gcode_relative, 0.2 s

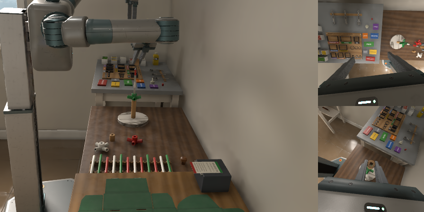R 492 134 381, -11 56 -82, 98 20 0, 27. L 534 491 551, 0 0 -100, 0 -100 0, 128. Base. Camera 82 -1501 803, 30 87 -38, 95 -30 8

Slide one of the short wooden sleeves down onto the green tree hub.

T1 G91 G1 X-1.0 Y4.0 Z-1.2 A0.0 B0.0 C0.0 S0.0
